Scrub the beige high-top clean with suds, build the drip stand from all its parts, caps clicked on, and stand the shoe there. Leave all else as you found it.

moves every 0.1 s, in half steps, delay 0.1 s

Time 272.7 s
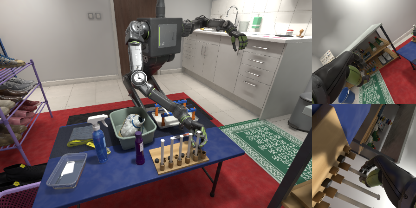C528 R548631393480526406598501479007t515535625i524558626m506557625r490540561l479540555e475577470 L646545546510593463476538589030t515476624i521431626m504430625r487429621l473428610e599506652

R500484502r500501498l500501498
R500474502
R500466502
R498462502r500501499l500501499e481488483
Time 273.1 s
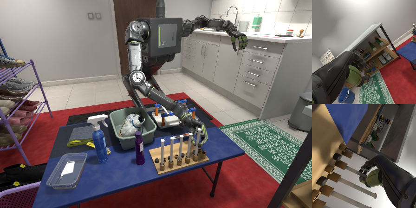C528 R548627393480526406598501479007t515535625i524558626m506557625r490541559l478540553e473576470 L646545546510593463476538589030t515476624i521431626m504430625r487429621l473428610e599506652

R500458502e483486481
R498454508502500502500e477486483
R495452520508500504500e469484484
R488452547520502505500e459480482
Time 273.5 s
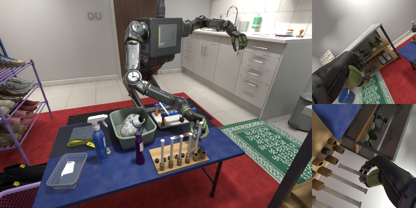C528 R548618395479527406598502479007t514535624i524557626m506557626r490542558l478541552e468574466 L646545546510593463476538589030t515476624i521431626m504430625r487429621l473428610e599507652

R480454579535502510500e451474478
R473466603547500516500
R470482614553500517500
R470494616555500517500
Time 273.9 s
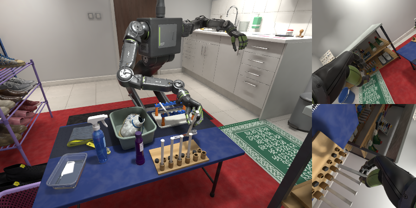C528 R543610413476550417597516482007t514535624i524557626m506557626r490542558l478541552e457569463 L646545546510593463476538589030t515476624i521431626m504430625r487429621l473428610e599507652

R470498616555500517500
R470498618555502519500
R470498616555502519500e502492492
R470498614555502517500
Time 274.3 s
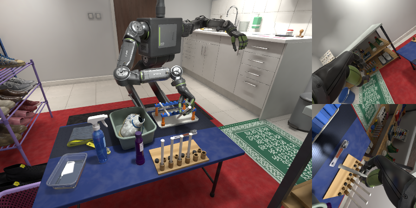C528 R536610438468575443594534492007t514535624i524557626m506557626r490542558l478541552e454567461 L646545546510593463476538589030t515476624i521431626m504430625r487429621l473428610e599507652

R470498614555502517500
R470500616555502519500
R470502614555502519500
R473518607553502517500
